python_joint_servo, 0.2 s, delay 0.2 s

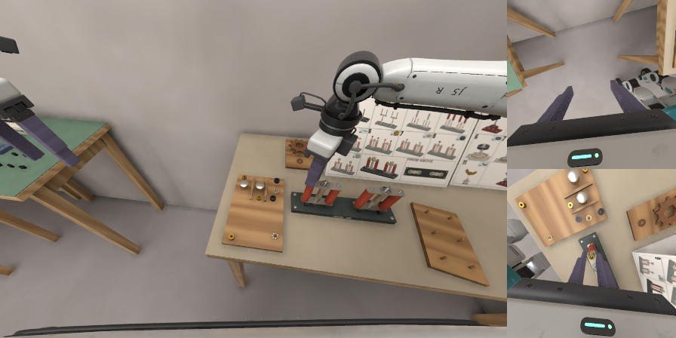R joints 104 42 -100 108 -80 86 -164, 433 -169 136, 0 0 -100, 75 -66 0, 23. L joints -34 114 41 91 110 -94 4, 434 453 229, 0 0 -100, -22 -98 0, 92. Torso joints 381. Base. Head -1 48. Camera 149 -1 498, 67 -1 -75, -2 -100 0
right.servo_j([1.821, 0.725, -1.753, 1.885, -1.401, 1.499, -2.860])
right.gripper.move(0.023)
left.servo_j([-0.602, 1.989, 0.722, 1.584, 1.913, -1.635, 0.065])
left.gripper.move(0.092)
torso.move(0.381)
base.move(0.000, 0.000, 0.000)
head.move(-0.016, 0.842)

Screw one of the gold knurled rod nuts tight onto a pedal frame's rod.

right.servo_j([1.820, 0.726, -1.751, 1.886, -1.403, 1.500, -2.885])
right.gripper.move(0.000)
